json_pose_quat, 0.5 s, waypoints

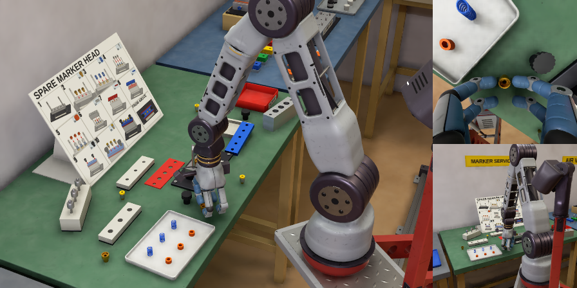R 503 -273 8, 0 1 -100, -9 -100 -1, 23, tips 18 -19 131, 18 19 131, -18 19 130, -18 -19 130. Base. Camera 1003 909 1078, -33 -76 -56, -91 41 0
{"arm": {"position": [0.503, -0.273, 0.008], "rotation": [0.003, -0.999, 0.043, 0.002], "gripper": 0.023, "thumb": [0.018, -0.019, 0.131], "index": [0.018, 0.019, 0.131], "middle": [-0.018, 0.019, 0.130], "ring": [-0.018, -0.019, 0.130]}, "base": [0.000, 0.000, 0.000]}

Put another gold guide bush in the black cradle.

{"arm": {"gripper": 0.011, "thumb": [0.018, -0.014, 0.131], "index": [0.018, 0.013, 0.131], "middle": [-0.018, 0.014, 0.130], "ring": [-0.018, -0.013, 0.131]}}
